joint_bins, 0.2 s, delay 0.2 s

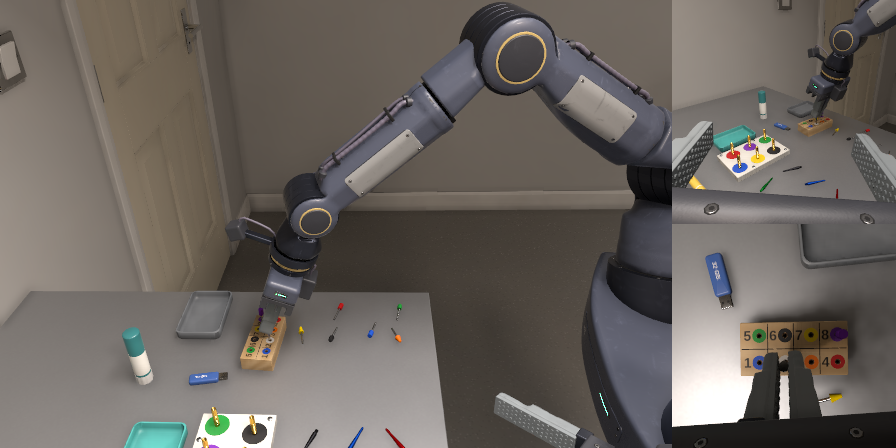R joints -28 64 -21 71 -8 32 17, 646 -33 64, 36 4 -93, 11 -99 0, 7. L joints 59 16 0 140 83 77 1, 358 271 229, 83 -55 -7, -56 -82 -12, 110. Torso joints 521. Camera 400 592 647, 18 -83 -53, -98 -18 -4

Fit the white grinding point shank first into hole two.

129 129 128 128 128 127 128 0 128 128 128 128 128 128 128 255 128
